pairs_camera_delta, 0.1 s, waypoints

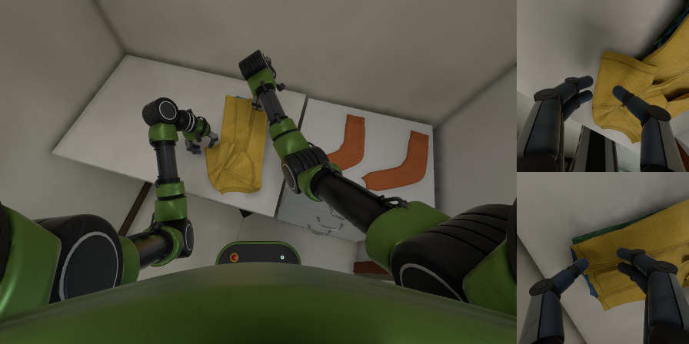R 15 -281 884, 0 40 92, -37 85 -37, 39, tips 0 -29 145, 12 27 146, -12 28 146. L -203 -93 823, 0 40 92, 95 -29 12, 27, tips 0 23 146, 12 -22 147, -12 -22 147. Base. Camera 1572, 0 -40 -92

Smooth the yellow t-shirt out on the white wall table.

R: position x=+1 y=+1 z=+0 rotation rx=+0.0 ry=-0.1 rz=-0.5 grip=-1 thumb thumb_x=+0 thumb_y=+0 thumb_z=+0 index index_x=+0 index_y=+0 index_z=+0 middle middle_x=+0 middle_y=+0 middle_z=+0 | L: position x=-8 y=-11 z=+14 rotation rx=+0.0 ry=+1.4 rz=+3.4 grip=-1 thumb thumb_x=+0 thumb_y=+0 thumb_z=+0 index index_x=+0 index_y=+0 index_z=+0 middle middle_x=+0 middle_y=+0 middle_z=+0 | base forward=+0 left=+0 turn_left=+0.0
